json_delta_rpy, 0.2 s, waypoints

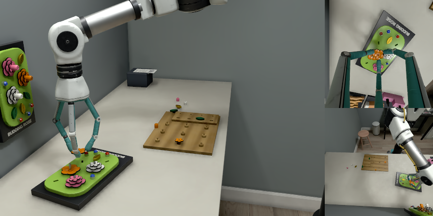R 660 -14 863, -1 0 -100, -99 14 0, 32, tips 0 -23 199, 19 11 199, -19 11 199. Base. Camera 243 655 1260, 25 -90 -35, -96 -27 -1

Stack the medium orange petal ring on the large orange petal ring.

{"arm": {"position": {"x": 13.6, "y": 24.3, "z": -11.4}, "rotation": {"roll": 0.3, "pitch": -0.4, "yaw": -2.0}, "grip": 0.10, "thumb": {"thumb_x": 0.0, "thumb_y": 4.2, "thumb_z": -0.9}, "index": {"index_x": -3.5, "index_y": -2.6, "index_z": -1.2}, "middle": {"middle_x": 3.5, "middle_y": -3.4, "middle_z": -1.3}}}
